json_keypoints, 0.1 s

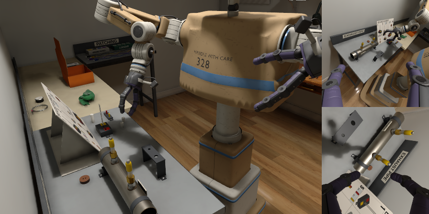R 392 -186 246, 56 13 -82, 72 41 56, 61, tips 0 -39 138, 0 39 138. L 348 272 455, 21 -80 -56, -81 -46 36, 126, tips 0 75 146, 0 -74 147. Base. Camera 858 495 660, -61 -65 -44, -71 70 -6
{"right": {"points": [324.9, -201.8, 344.6, 362.7, -202.3, 223.8, 420.9, -169.2, 268.8], "thumb": [0.0, -38.8, 138.3], "index": [0.0, 38.5, 138.4]}, "left": {"points": [322.4, 368.9, 521.7, 288.6, 238.6, 481.5, 406.6, 306.3, 428.4], "thumb": [0.0, 74.6, 146.0], "index": [0.0, -74.1, 146.5]}, "base": [0.0, 0.0, 0.000]}

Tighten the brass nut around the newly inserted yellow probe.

{"done": true}
